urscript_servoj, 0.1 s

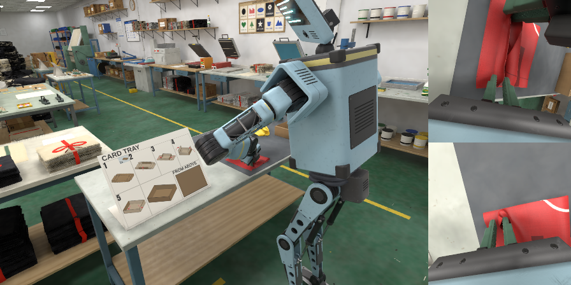R joints 67 -5 -86 72 -135 74 78, 429 133 828, 21 16 -96, 3 -99 -16, 15. L joints 49 58 -87 130 27 -45 91, 291 131 832, 30 -49 -82, 1 -86 52, 15. Torso joints 505. Base. Camera -513 1046 1474, 71 -58 -40, -65 -76 -5
servoj([1.1650, -0.0898, -1.4939, 1.2500, -2.3499, 1.2949, 1.3592]) # right
rq_move(221) # right
servoj([0.8595, 1.0054, -1.5247, 2.2710, 0.4638, -0.7869, 1.5824]) # left
rq_move(221) # left
set_torso([0.505])
set_base([0.000, 0.000, 0.0000])

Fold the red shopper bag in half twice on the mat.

servoj([1.1659, -0.1013, -1.4890, 1.2333, -2.3429, 1.2897, 1.3524]) # right
rq_move(214) # right
servoj([0.8603, 1.0240, -1.5228, 2.2782, 0.4701, -0.7773, 1.5778]) # left
rq_move(212) # left
set_base([0.000, 0.000, 0.0006])
